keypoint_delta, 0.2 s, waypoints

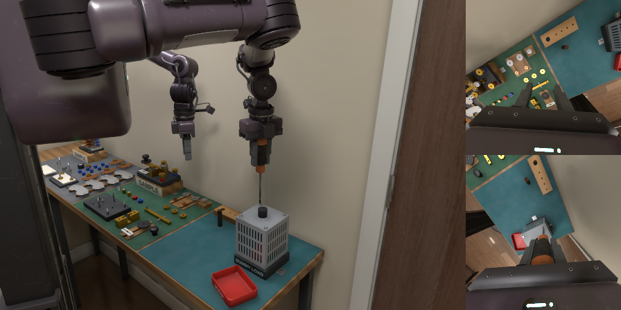R 72 352 880, 0 100 0, 90 0 44, 29. L -159 400 1069, 0 100 0, 24 0 -97, 44. Base. Camera 647, 0 36 93, 100 1 0

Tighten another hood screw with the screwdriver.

R501503501522500520475500477 L500500500 B500500500
